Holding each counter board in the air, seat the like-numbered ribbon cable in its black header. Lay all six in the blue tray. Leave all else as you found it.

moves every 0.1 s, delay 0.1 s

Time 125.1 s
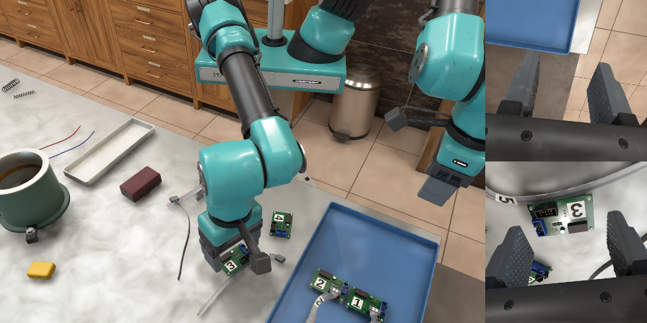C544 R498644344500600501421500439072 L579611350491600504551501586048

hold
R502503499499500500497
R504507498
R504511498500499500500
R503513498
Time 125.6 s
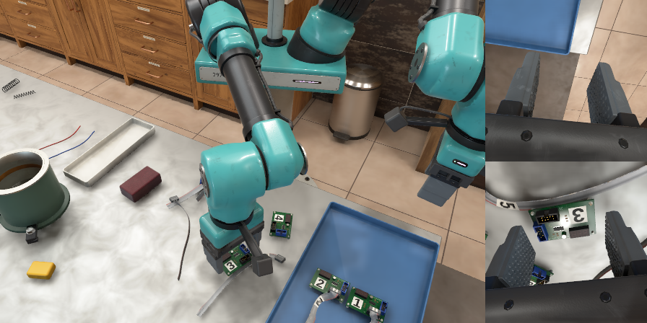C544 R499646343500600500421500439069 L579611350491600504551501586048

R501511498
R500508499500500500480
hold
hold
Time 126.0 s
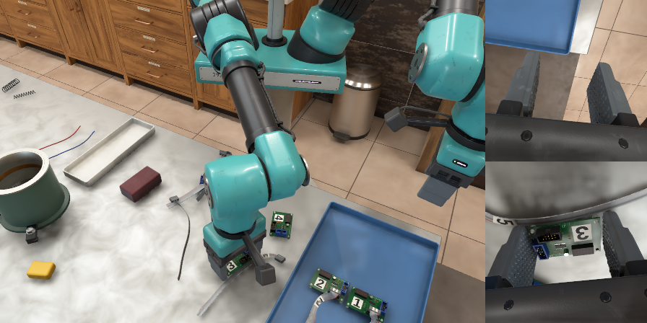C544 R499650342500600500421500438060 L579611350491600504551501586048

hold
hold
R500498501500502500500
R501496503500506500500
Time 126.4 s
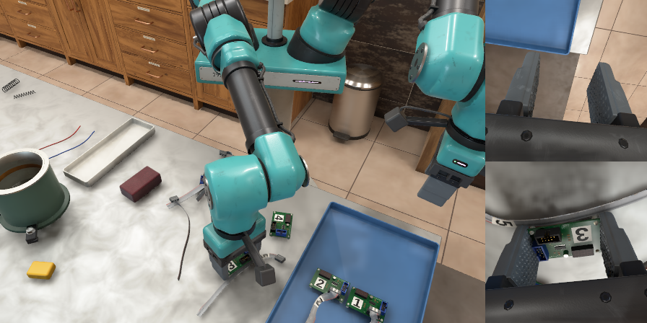C544 R499650343500600500421500439059 L579611350491600504551501586048

R502495508500517500500
R502497512500527500500
R502499513500530500500
R502502513500527500500
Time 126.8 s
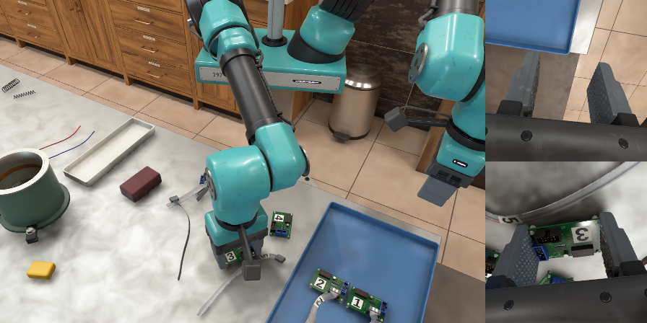C544 R500648347500600500405500470059 L579611350491600504551501586048

R502504508500517500500
R501504504500508500510
R500503501
hold
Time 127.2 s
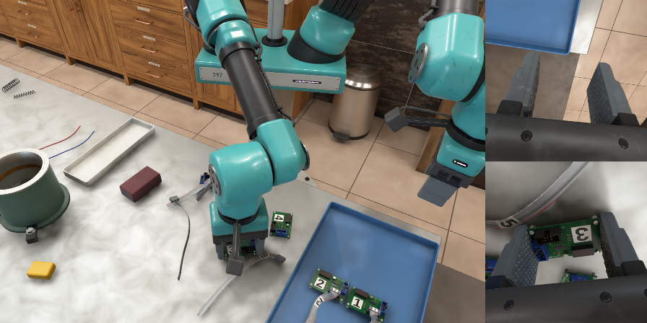C544 R500650350499600500401499486069 L579611350491600504551501586048

hold
R500500500
R500497501
R500494501
R499490502
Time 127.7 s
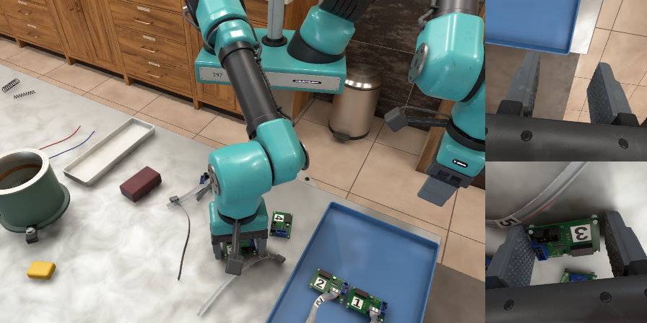C544 R500649350500600500401500486069 L579611350491600504551501586048

R499488503
R500489503
R500493502
hold
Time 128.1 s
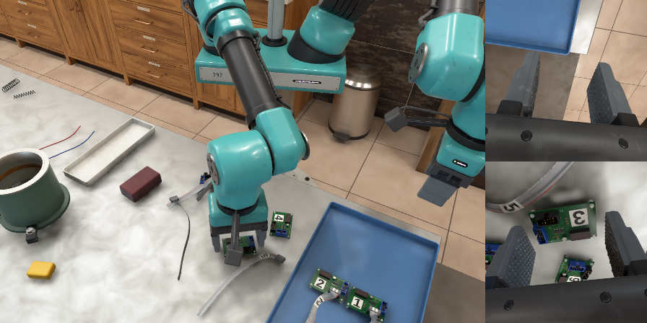C544 R500644351499600500401499486069 L579611350491600504551501586048

R500499500
hold
hold
R497494501 L492501503500504500468
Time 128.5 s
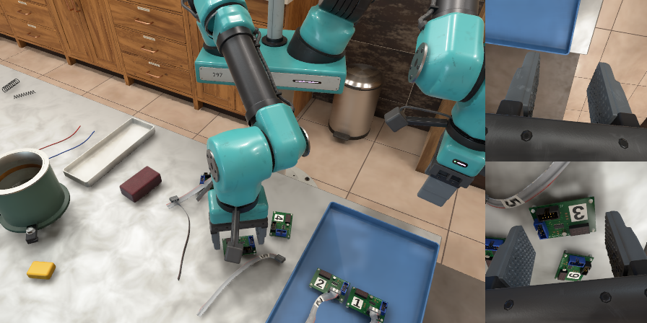C544 R500644351499600500401499486069 L579611350491600504551501586048

R493487502500500499471 L483503505499508500500
R484477505 L469505509498514500500
R475469509500498499500 L458508512498520500500
R468466512499494494500 L450509514497524499500
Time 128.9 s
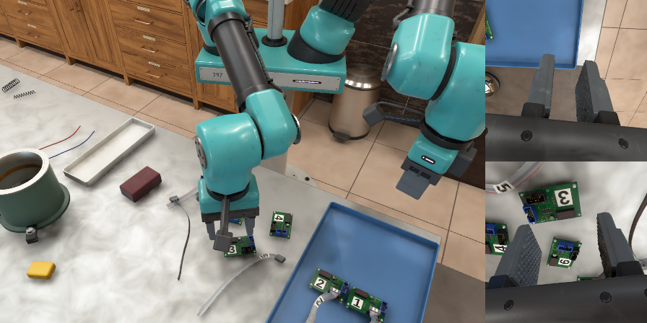C544 R493634353501600500401501485047 L566613354492600504568503573016

R466468515498489488500 L448511515497526499500
R468472516497484483500 L446511515498526499500
R472476516496480479500 L446512515498526500500
R472478517493478476500 L447512515498526500500
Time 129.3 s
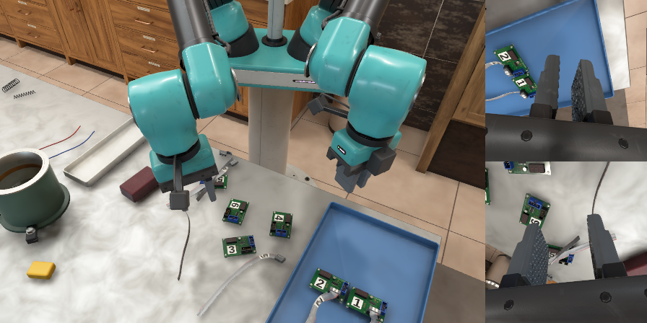C544 R480622360525597498410523462040 L542618360494600503591504540016

R472478519491478475500 L448513515498526499500
R472478520489478475500 L446514515498526499500
R473479520487479475500 L446514515498526499500
R472479521485481475500 L447515515498526499500
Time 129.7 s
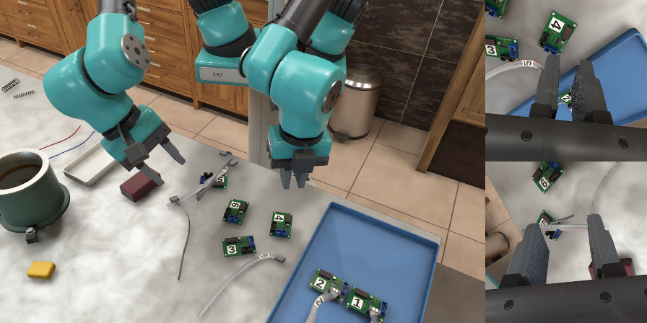C544 R468612369560580496440542431040 L518624367497600501600503501016

R473480522483483476500 L448516515499525499500
R473480524481484476500 L448517515499526499500
R472480526480485475500 L448519515499526499500
R474481527479487475500 L452522513499521499500
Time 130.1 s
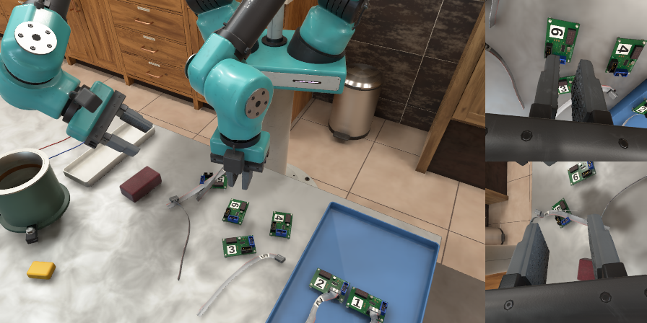C544 R456603379585552495474534410040 L495632374499600500592501462016

R476482528478489475500 L458523512500516500500
R480484531478491476500 L466523509500510500500
R486487530480494478500 L478520506499504500500
R492490525484496483500 L488514504
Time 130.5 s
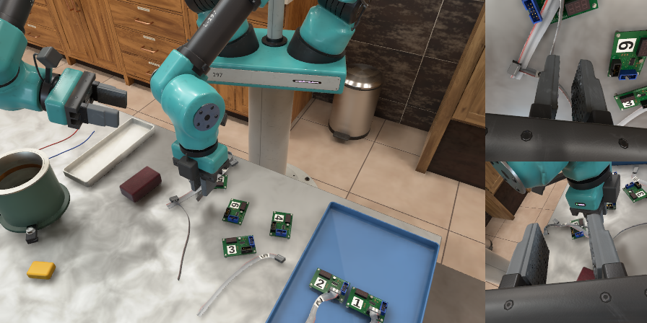C544 R447596392598518495493507400040 L481642378500600500585500447016

R497494517490498489500 L495508502
R500498508495499494500 L498504500
hold
R500500500500499500500
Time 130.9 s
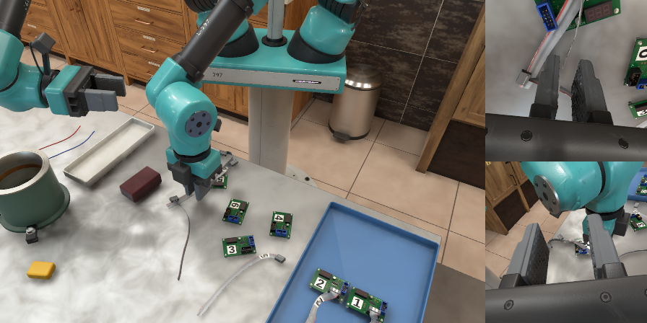C544 R446594397600507495495498400040 L479644378500600500585500447016

R500500500
L500500500
L499503498
L498507497501501500500
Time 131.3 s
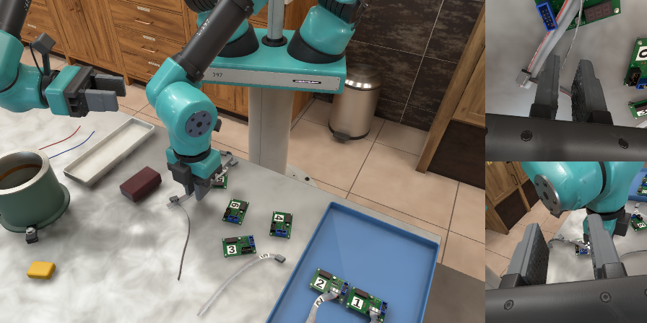C544 R446594397600507496496498400040 L479644378500600500585500447016

L498511495
L498512495
L498510497
L499507498499500500484
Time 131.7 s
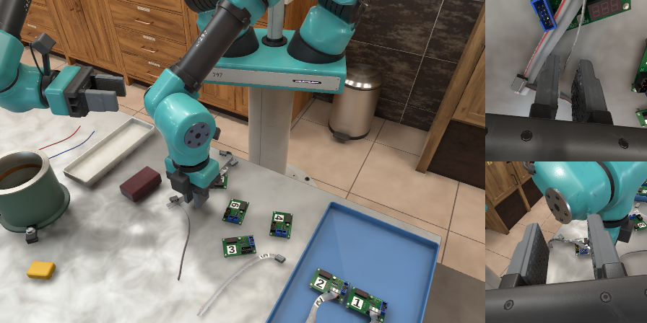C544 R446594397600507496496498400040 L478649376500600501585500447016

hold
L500501500500500500500
hold
hold
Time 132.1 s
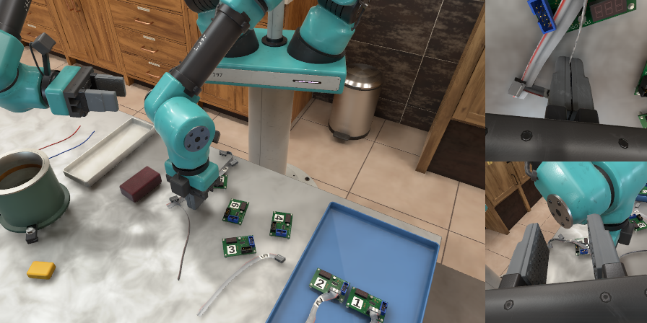C544 R446594397600507496496498400040 L478650376500600500585500447000

hold
hold
hold
hold
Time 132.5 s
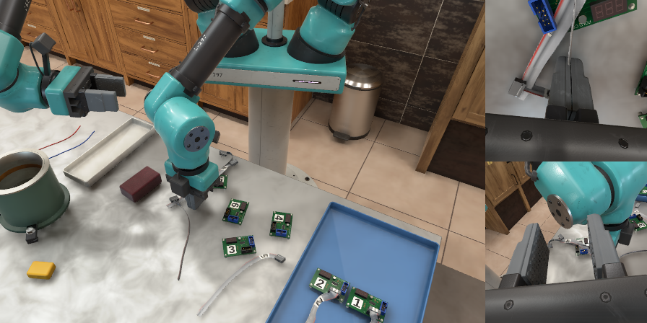C544 R446594397600507496496498400040 L478650376500600500585500447000

L500497500
L500494500
L500488502
L501482504
L503475507
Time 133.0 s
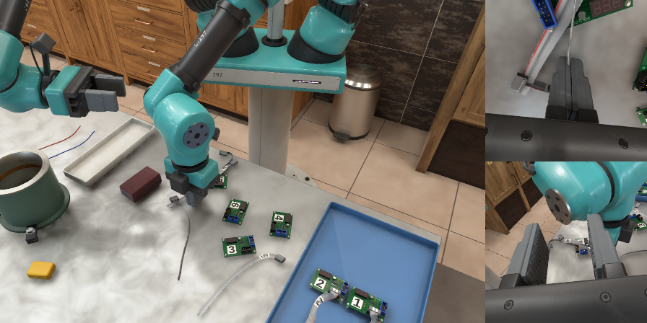C544 R446594397600507496496498400040 L478646377500600500585500447000

L504470511
L505466517
L506464522
L508465524
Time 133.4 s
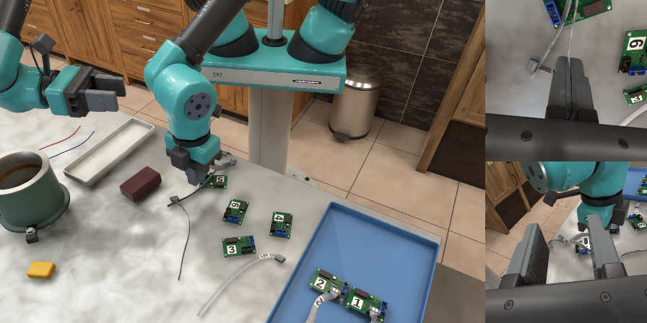C544 R446594397600507496496498400040 L480632383500600500585500447000

L509464526
L511464524501498500500
L514464520501494500500
L517462515500488500500
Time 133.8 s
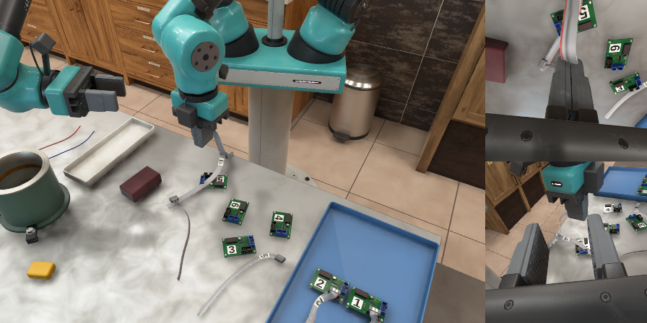C544 R446594397600507496496498400040 L485616393500600500586500449000

L519461511500481499500
L522462505501471499500
L525463502501463500500
L526465499500459500500
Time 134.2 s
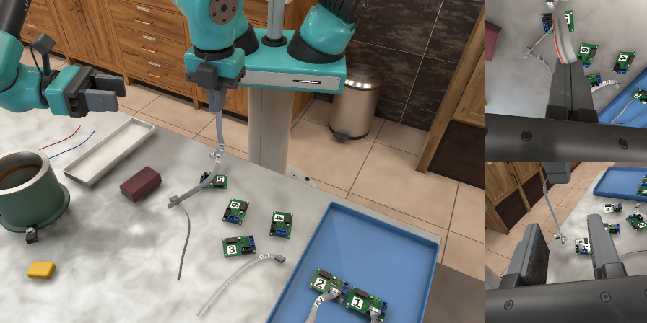C544 R446594397600507496496498400040 L494599397500600500598500482000

R501500500 L526465498500455500500
R507501500 L527466496500452500500
R516502500 L527466496500452499500
R529504499 L526467495501454499500
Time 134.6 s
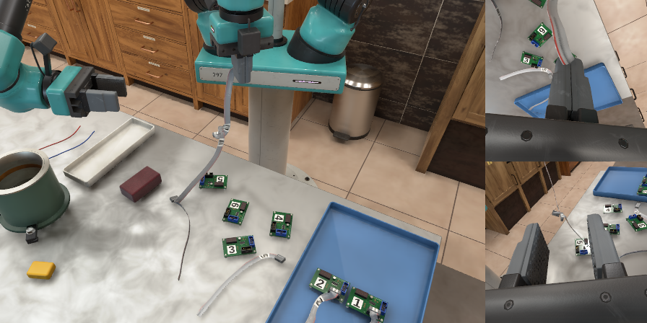C544 R449595397600507496496498400040 L505584396500600500587500549000

R539505498 L525469495501456500500
R544506497 L521473495500462500500
R546507498 L516476496500468500500
R545507498 L511482497500475500500
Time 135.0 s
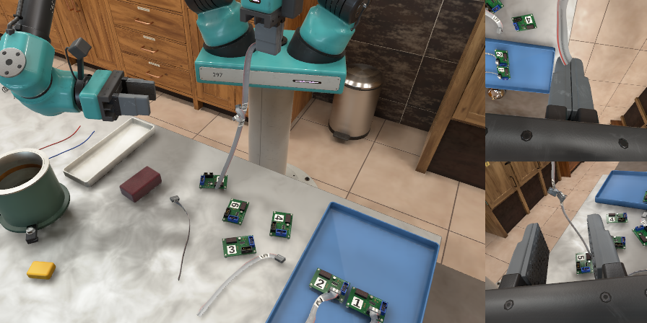C544 R466597396600507496496498400040 L515571394499600500541500591000

R541506498 L508487498500483499500
R532504499 L505492499500490499500
R521502499 L502495499500494500500
R510501500
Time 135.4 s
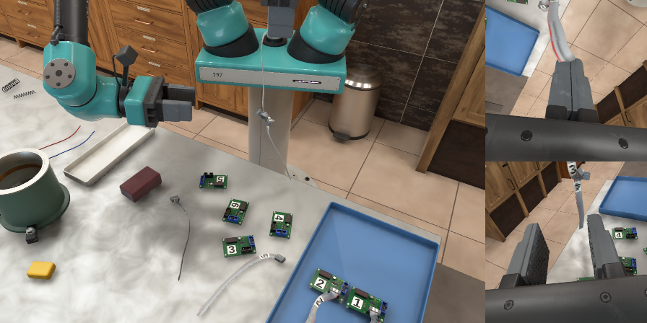C544 R482599395600507496496498400040 L518566393500600500519500598000

hold
hold
hold
hold
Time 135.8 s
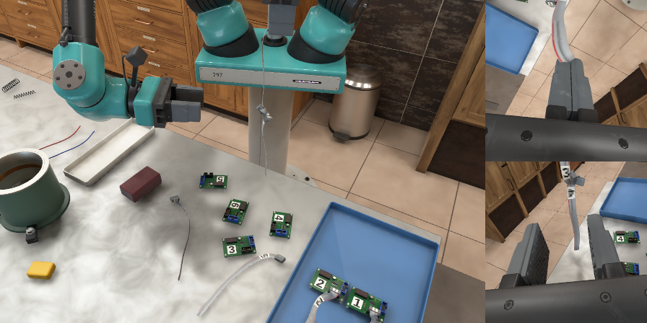C544 R484599395600507496496498400040 L518565393500600500518500598000

hold
hold
hold
hold
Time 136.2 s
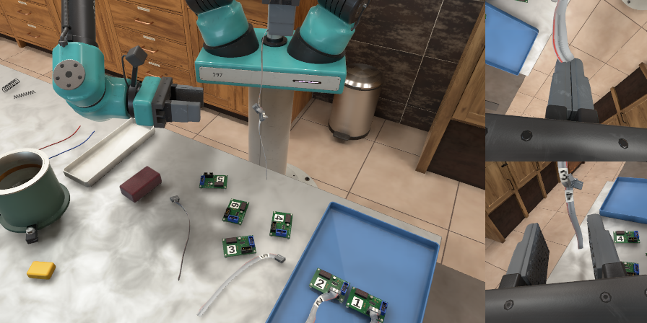C544 R484599395600507496496498400040 L518565393500600500518500598000

hold
hold
hold
hold
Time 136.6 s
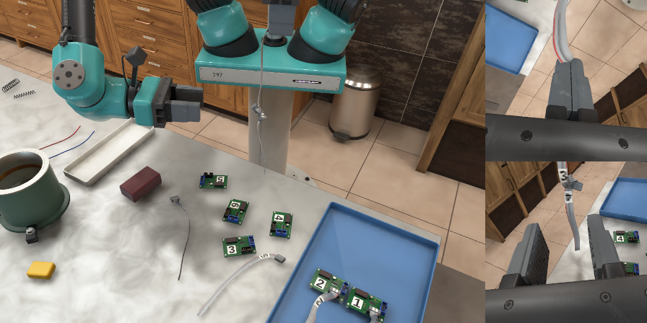C544 R484599395600507496496498400040 L518565393500600500518500598000

hold
R502497499499499503488 L500500500500500502500
R504495498498497507500 L500501500501500504500
R509492496498494512500 L500501500501500506500
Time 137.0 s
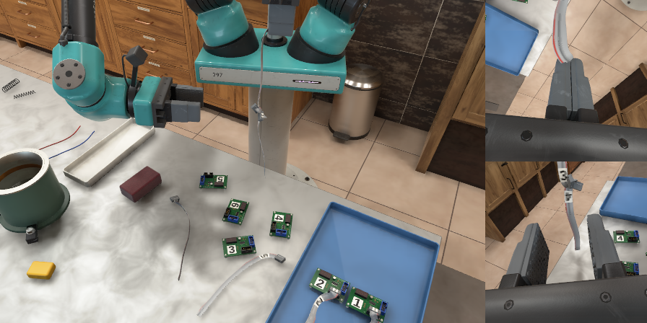C544 R484599395599510497497497400035 L518566393498600500518500598000

R513490495497492517500 L499501500501500509500
R518490493496490520500 L499501501502500511500
R520493492496489521500 L498502500502500513500
R522496493496489521500 L499502499502500512500
